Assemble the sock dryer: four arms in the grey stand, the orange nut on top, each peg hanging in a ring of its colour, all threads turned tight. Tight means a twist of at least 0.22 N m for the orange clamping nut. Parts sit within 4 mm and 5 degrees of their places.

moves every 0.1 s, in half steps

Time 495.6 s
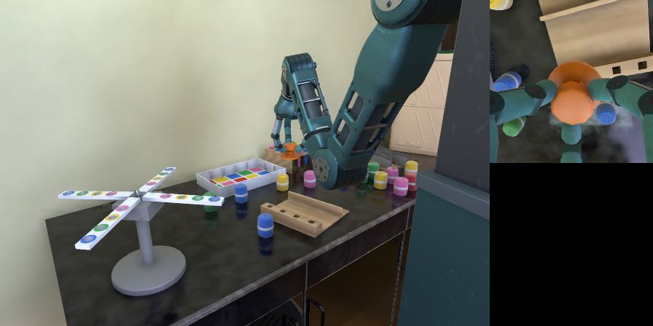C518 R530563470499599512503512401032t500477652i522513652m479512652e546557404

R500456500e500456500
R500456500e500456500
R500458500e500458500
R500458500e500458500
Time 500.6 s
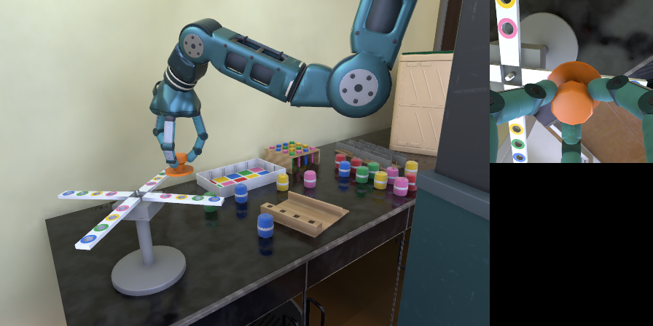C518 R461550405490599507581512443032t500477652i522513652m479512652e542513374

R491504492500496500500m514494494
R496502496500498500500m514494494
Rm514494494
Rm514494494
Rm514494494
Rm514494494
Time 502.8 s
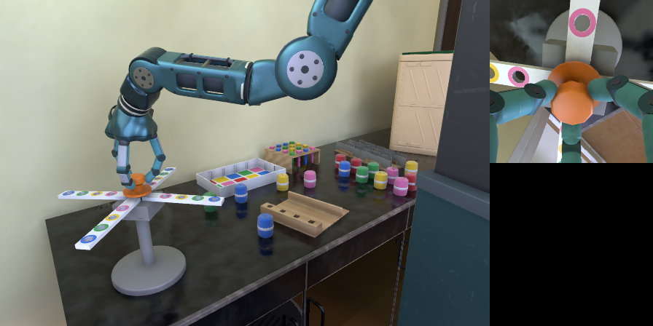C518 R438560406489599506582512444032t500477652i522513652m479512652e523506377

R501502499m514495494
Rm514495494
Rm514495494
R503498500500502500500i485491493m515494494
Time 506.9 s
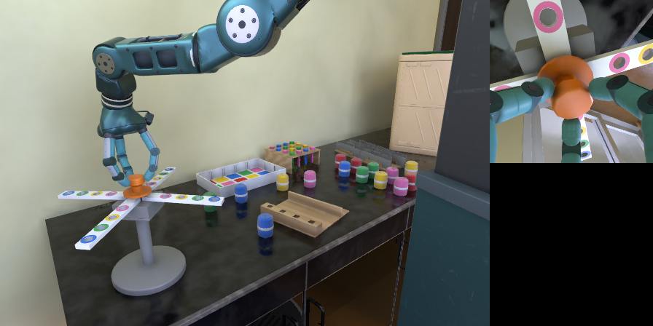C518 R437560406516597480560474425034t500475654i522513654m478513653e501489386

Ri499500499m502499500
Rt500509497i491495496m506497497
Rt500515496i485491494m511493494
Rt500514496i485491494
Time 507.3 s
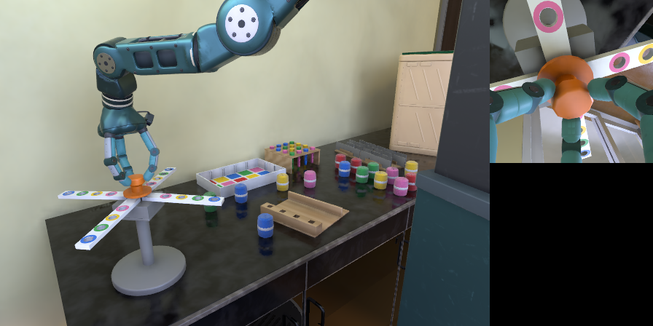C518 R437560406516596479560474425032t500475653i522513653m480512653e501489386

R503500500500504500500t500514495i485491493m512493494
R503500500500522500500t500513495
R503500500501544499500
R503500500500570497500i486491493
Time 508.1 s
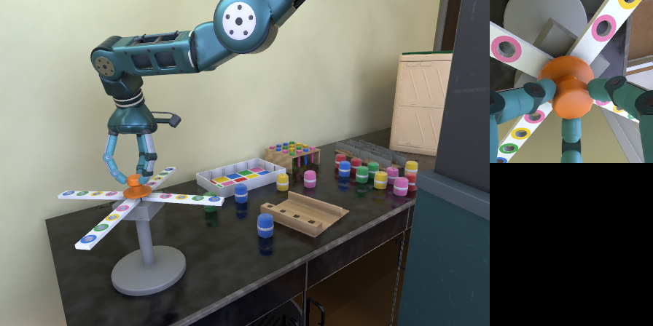C518 R438560406496597475485474405032t500476653i521512653m480512653e500488386

R504500496499600499500t500514495i483490492m514492493
R503500494499600499500t500516494i482489491m516491492
R503500494499600499500t500516493i481488490m517490491
R501500493497598500500i481488490
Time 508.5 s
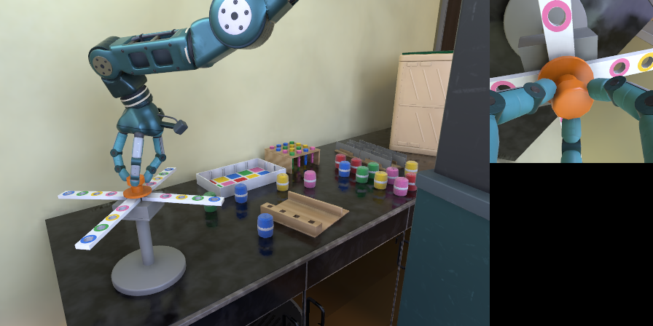C518 R438560406480597484425475439031t500476653i521512653m480512653e498486387

R500500494499598501500i481488490
R498500493499598501500i481488490
R497500494499600501500
R497500494497600500500t500515494i483489491m515491492
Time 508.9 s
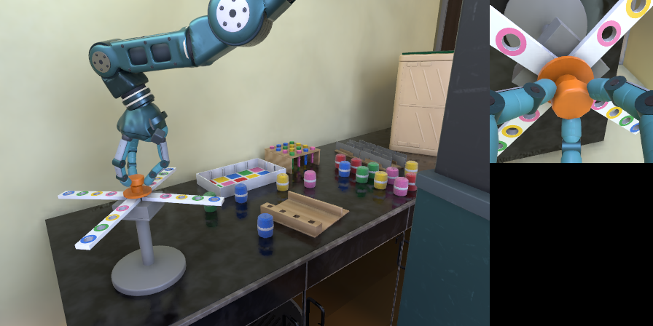C518 R438560406474597501403474503031t500476653i521512653m480512652e498485387

R494500494499600501500t500516493i482488490m517491491
R494500494499600501500t500516494i481488490
R493500496499600501500t500515494i483489491m515491492
R493500496499600501500t500516494i482488491m517490491
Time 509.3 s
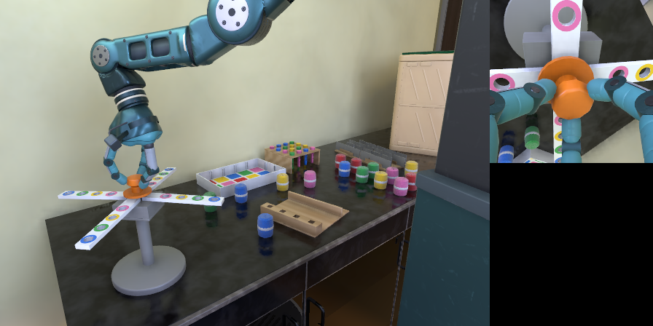C518 R438560406482597517429475566031t500476653i521512653m480512652e497485388

R493500499501600501500i482488491
R493500499501600501500i482488491
R492500500500600503500i482488491
R493500502500600503500t500515494i483489492m515491492
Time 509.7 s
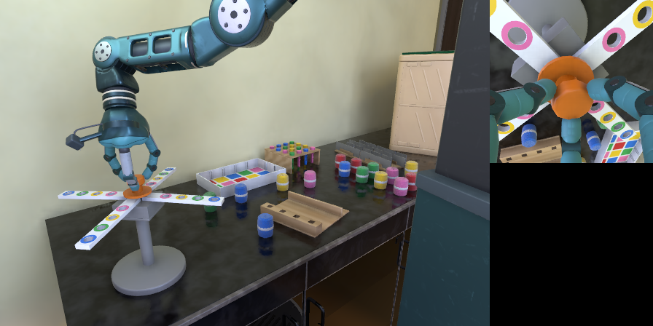C518 R438560405498597525491475596031t500476653i521512653m480512652e499486388

R493500502501600501500t500516494i482488491m517490491
R494500503501600501500t500514495i484490492m515492493
R494500503501600501500t500513495i486490493m513493493
R496500504501598501500t500514495i484489492m515492493
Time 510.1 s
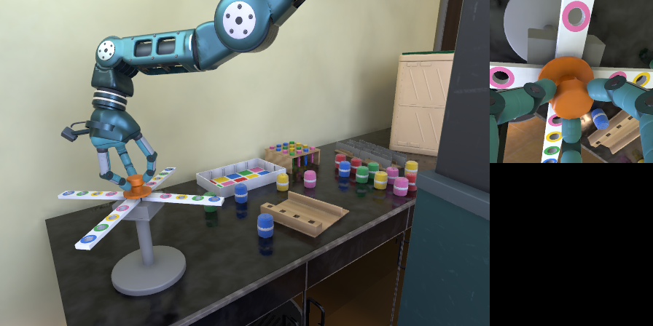C518 R437560405516597520557474578031t500476653i521512653m480512653e500488387

R496500504500594500500t500515494i482488491m516491491
R497500506500580500500t500512496i486491494m512493494
R499500504500560500500i486491494
R499500501503534500500t500513495i485490493m514492493
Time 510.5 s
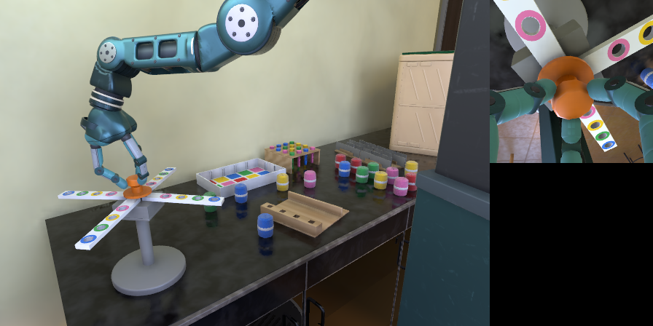C518 R437560406524597508590475534032t500476653i521512653m480512653e501489387

Rt500515494i483489491m516491492
Rt500516494i481488490m518490491
Ri481488490
Rt500512495i486491493m513493493
Rt500504499i495497498m505497498
Rt500499500i501500500m499500500
Rt500499500m499501500
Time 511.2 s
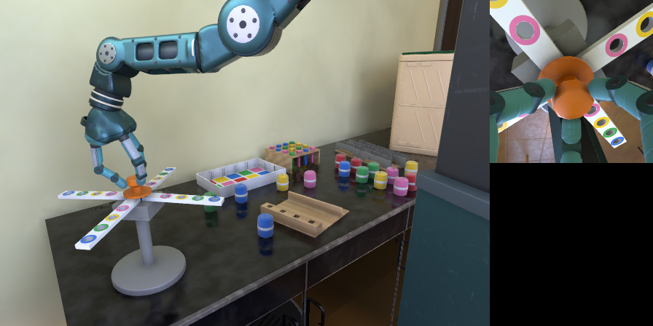C518 R437560406524597508592475529035t500475654i523513654m478513653e501490387

Rt500498500i501501500m499501500
R501500501t500498500i502501500m499501500
R501500501499500499500t500494499i504503499m496502499
Rt500494499i504503499m494503499
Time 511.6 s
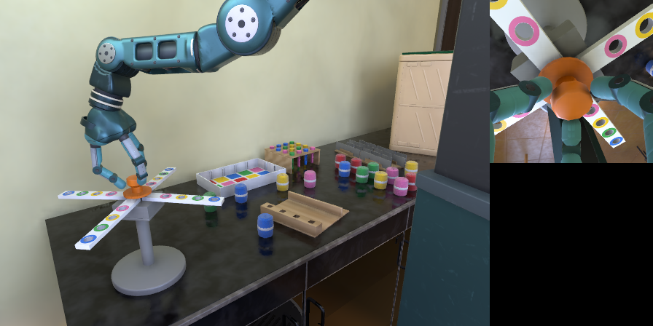C518 R437560406525597507592474529042t500470653i525515653m475514652e501489387

Rt500496499m496502499
Rt500499500m498501500
R501500499500496500500
R501500499500474500500
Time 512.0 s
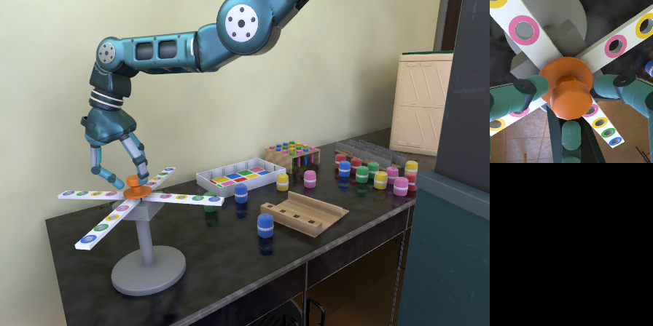C518 R437560406525597508591474532047t500468653i528516653m472516652e501489387

R503500497500446500500
R503500497500418500500m501500500
R503500497500398500500
R503500497500388500500i499500500
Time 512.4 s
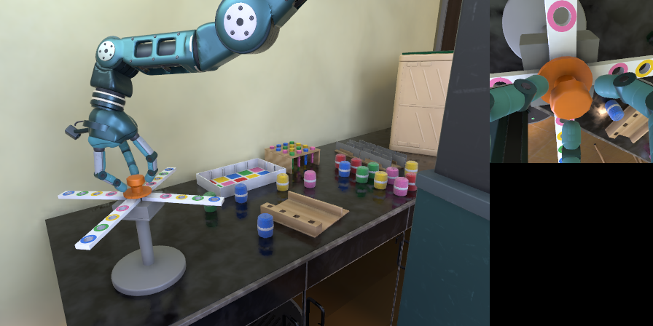C518 R437560406515597521555474579047t500468653i528516653m473516652e501489387

R504500499500386500500
R503500500500384500500
R504500501500384500500
R504498501499384499500
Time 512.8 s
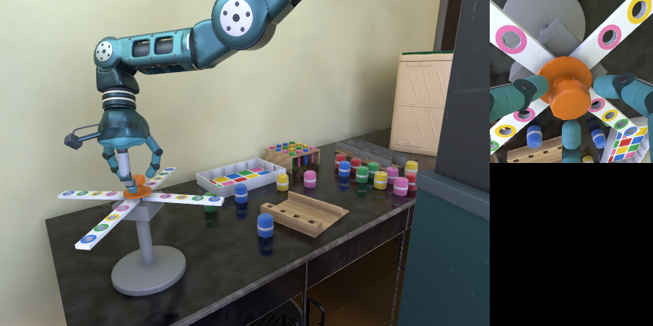C518 R438560406494596526478474594046t500468653i527516653m473516652e499487388

R501498501499384499500
R501498501500384500500
R503500503500384500500
R503500503500384500500
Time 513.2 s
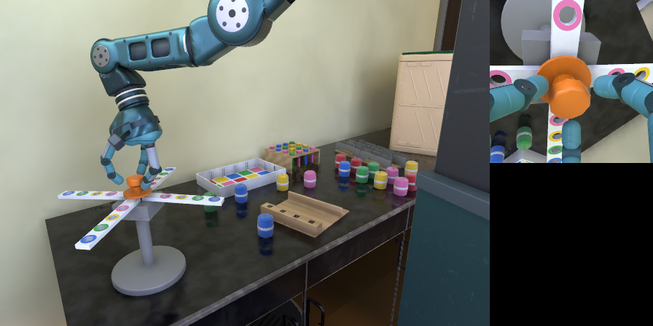C518 R438560406477597512415474546046t500468653i527516653m473516652e498485388

R501500501500384500500
R499500501500386500500
R499500501500384500500
R500500503500384500500
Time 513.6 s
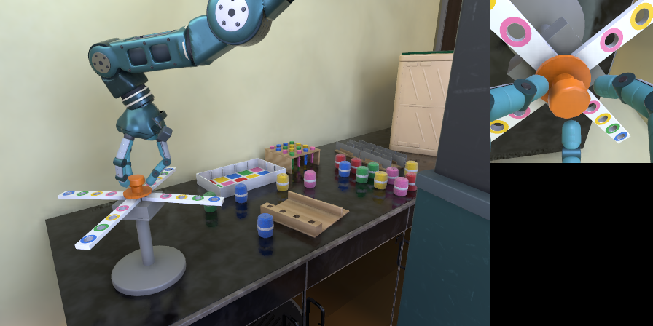C518 R438560406475596491409474468046t500468653i527516653m473516652e497485387

R500500503500384500500
R497500503500384500500
R497500500501384501500
R497500500501384501500
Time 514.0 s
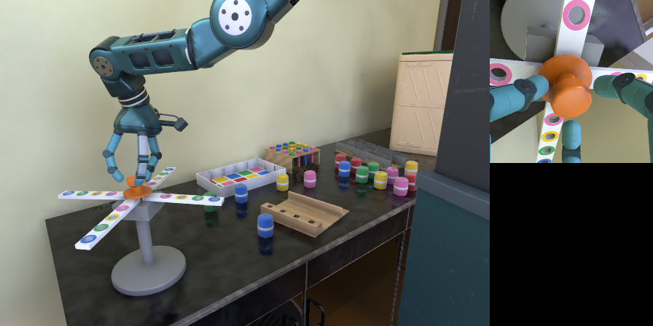C518 R438560406490596475463473411046t500468653i527516653m473516652e499487387

R497500500501384501500
R497500500501384501500
R499500499500388500500
R497500500500406500500
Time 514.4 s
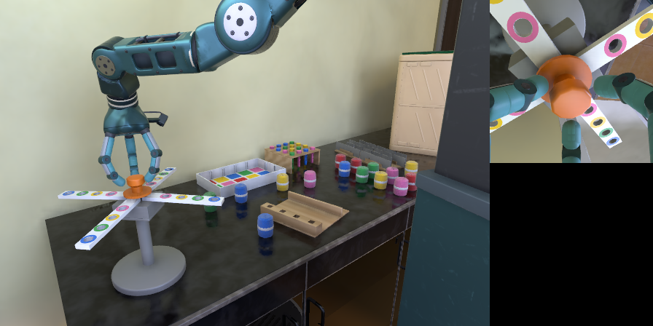C518 R437560406511596476540473412046t500468653i527516653m473516652e500489386

R497500500501430501500
R500500500501460501500
hold
hold
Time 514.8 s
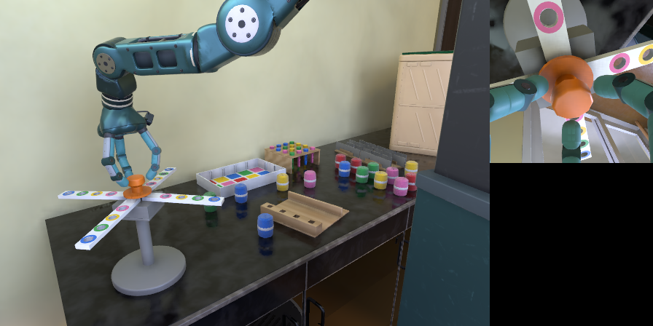C518 R437560406516597480560474425046t500468653i527516653m473516652e501489386

hold
hold
Rt500504500i497499500m502499501
Rt500509500i493496500m507496501
R501500499t500512500i489494500m510494500
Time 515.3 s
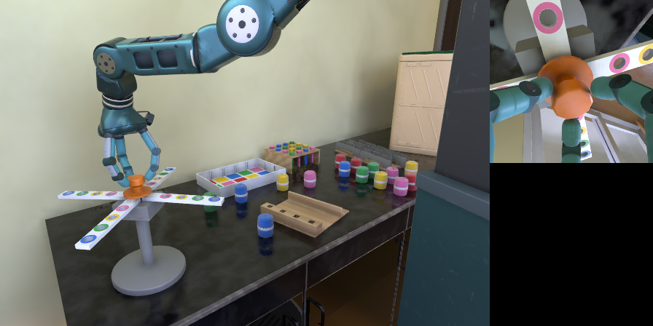C518 R437560406516597480560474424037t500474653i523513653m477514653e501490386

Rt500503499i497498499m504498499
Rt500506497i493496496m506496496
Rt500510494i487493492m512493493
R501500499500504500500t500509496i490494495m509495495
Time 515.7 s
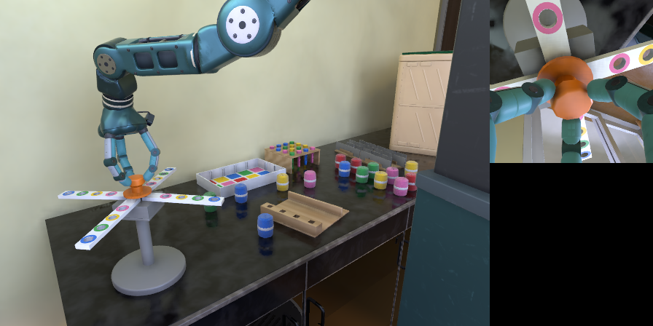C518 R437560406516597480560474424032t500475652i521512652m479512652e501490386

R503498500500522500500
R503498500499544499500
R503498500499570499500
R504498499500588500500t500510496i489493495m510494496
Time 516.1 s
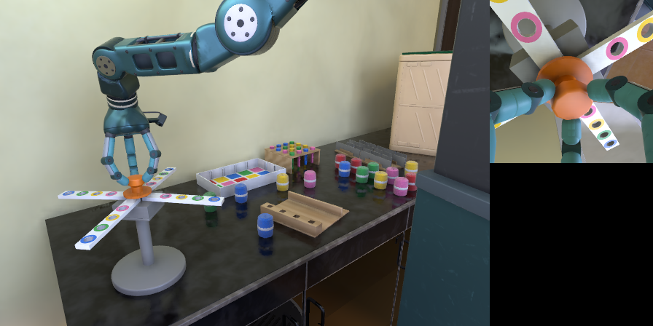C518 R437560406507596475528474408032t500475652i521512652m479512651e501489386

R504498499500596500500t500511496i487492494m511493495
R504498499500600500500t500513495i486491493m513492494
R506498497499600499500i486491493
R504498496499600499500i486491493m513492494
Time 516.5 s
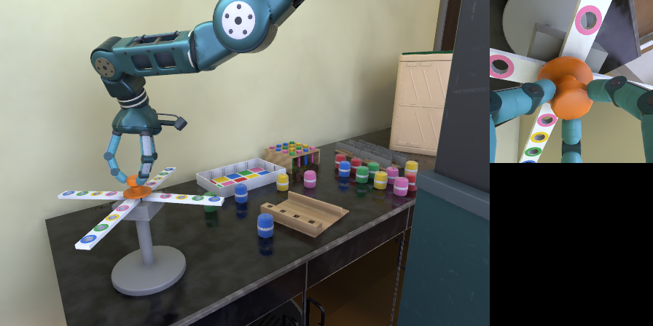C518 R438560406489597476460474412032t500475652i521512652m479512652e500488386

R504498496499600499500t500511496i488492494m511493495
R503498494499600499500t500512495i486491493m513492494
R501498496499600499500t500510496i489492495m510493495
R500498494499600499500t500512495i487491493m512492494
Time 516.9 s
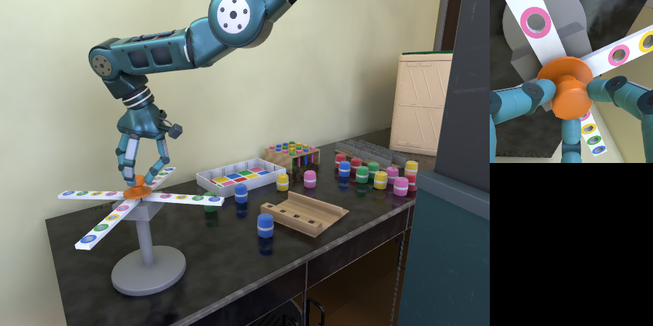C518 R438560406477597489412474461032t500475652i521512652m479512652e498486387

R500498494500598500500i486491493m513492494
R500498494500598500500t500511496i488492494m511493495
R499498496499600501500t500512495i486491493m513492494
R497498494499600501500t500511496i488492494m511492495
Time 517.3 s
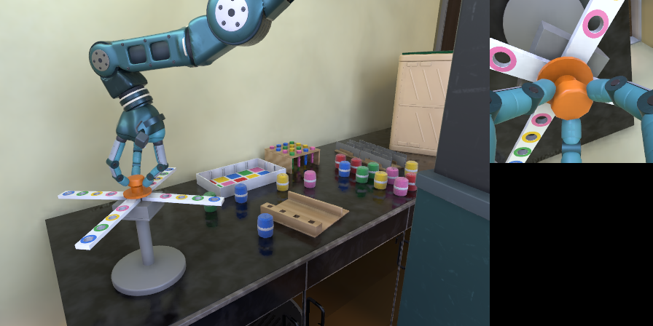C518 R438560406476597508408474529032t500475652i521512652m479512652e497485387

R496498496499600501500t500512495i487491493m513491494
R496498496500600500500t500511496i488491494m511492495
R494498497500600500500t500512495i487490493m513491494
R494498497499600501500t500508497i492493496m508494496
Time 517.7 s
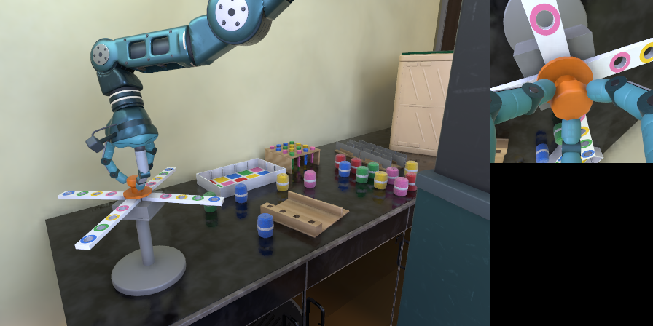C518 R438560405488597522450475583032t500475652i521512652m479512652e497485388

R496498499499600501500t500510496i490492495m509493495
R496498499501600501500t500511495i488491494m511492494
R494498500501600501500t500510496i490492495m510493495
R496498501501598501500t500508497i491493496m507494497
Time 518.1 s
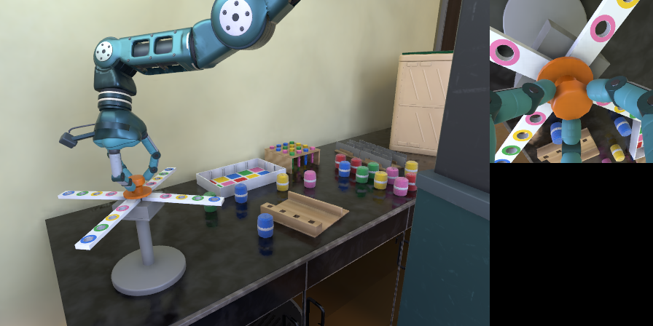C518 R438560405505597525518474595032t500476652i521512652m479512652e499487388

R496498501499598501500i491493496m508494496
R497498503500600500500i491493496m508494497
R497500503500600500500i491493496m508494496
R497500503501594501500i491493496m508494497
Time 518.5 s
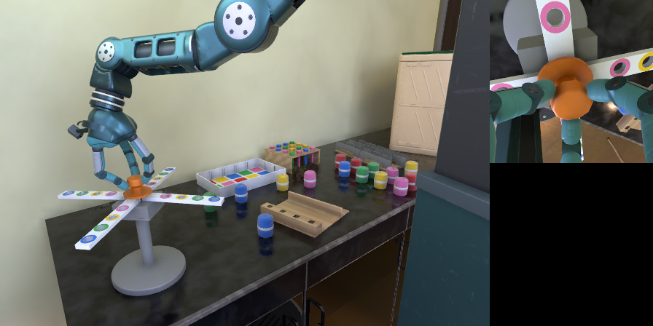C518 R437560406521597515576474560032t500475652i521512652m479512652e500488388

R499498501501580501500i491493496m508493496
R499498501500560500500t500506498i493494497m506495497
R499500501500534500500t500502499i498498499m502498499
Rt500499500i501500500m499500500
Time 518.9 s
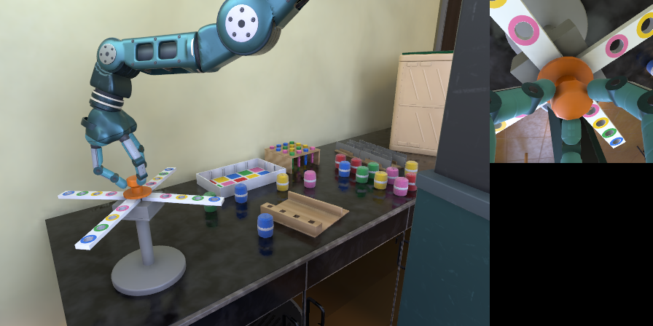C518 R437560406525597507592474529034t500475652i522513652m478513652e501489387

Rt500499500m499501500
Rt500498500i501501500m499501500
Rt500497500i502501500m498501500
Rt500496500i503502500m497502500
R503500500
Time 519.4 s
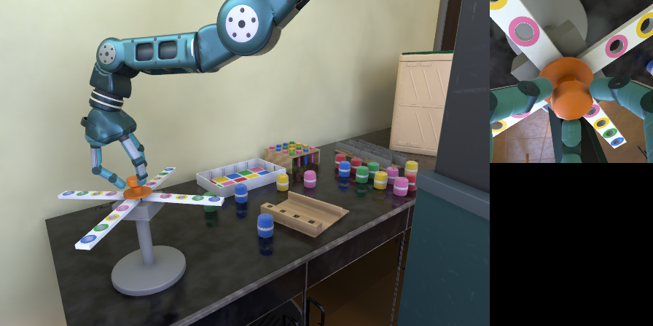C518 R437560406525597507592474529040t500471652i524514652m476514652e501489387

Ri502501500m498501500
Rt500499500i502501500
R500500500500496500500m499501500
R501500499500474500500
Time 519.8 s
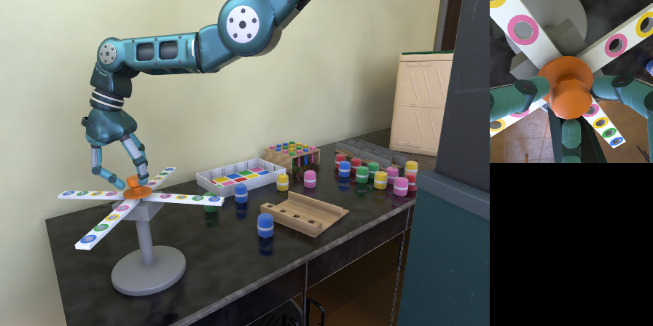C518 R437560406525597508592474530045t500469652i527515652m474515652e501489387

R501500499500448500500
R503500497500418500500
R503498497500398500500
R503498497500388500500
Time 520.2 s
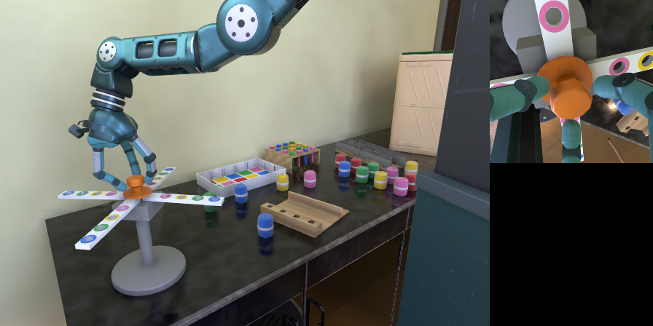C518 R438560406517597519564474573045t500469652i527516652m473516652e501489387

R504500499500384500500
R503500500500382500500
R503500500500384500500
R503500500499384499500
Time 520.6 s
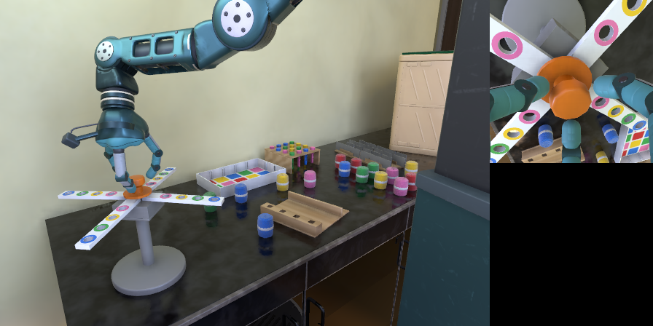C518 R438560406497596526488474596045t500469652i527516652m473516652e499487388

R503500500499384499500
R503498503500384500500
R503500503500384500500
R503500503500384500500
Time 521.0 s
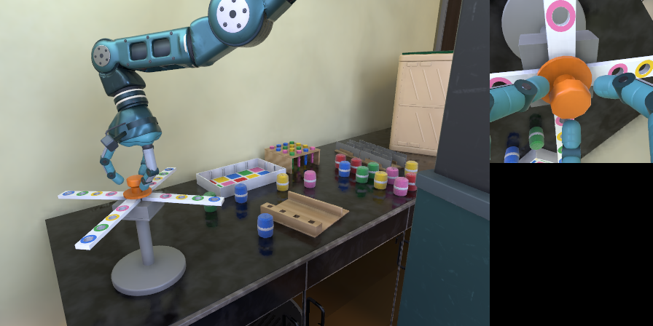C518 R438560406479597515421474555045t500469652i527516652m473516652e498485388

R500500503500384500500
R500500503500384500500
R499498501500384500500
R499500501500384500500
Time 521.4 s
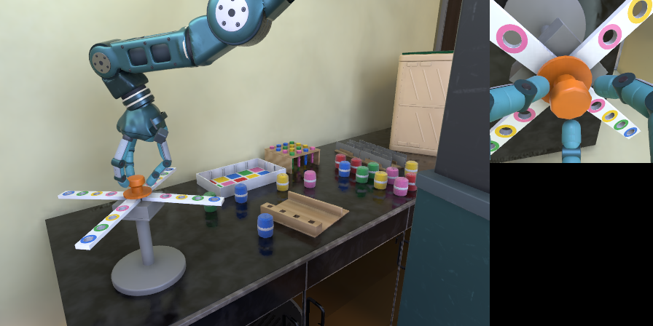C518 R438560406475596493406474478045t500469652i527516652m473516652e498485387

R499500501500384500500
R499500501500384500500
R499500501501384501500
R497500500501384501500
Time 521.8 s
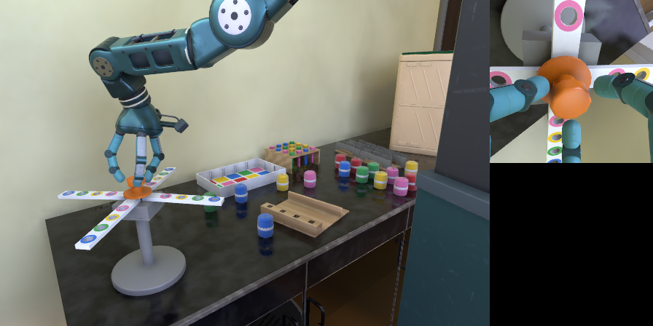C518 R438560406488596476454473415045t500469652i527516652m473516652e499487386

R497500500501384501500
R497500500500386500500
R497500500500390500500
R496498499501406501500
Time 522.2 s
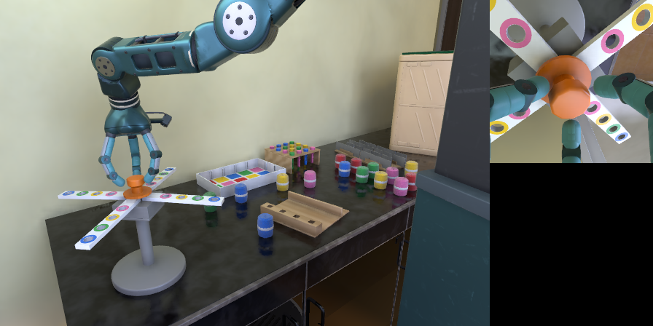C518 R437560406509596475531473409045t500469652i527516652m473516652e500488386

R497500500501428501500
R500500500500460500500
hold
hold
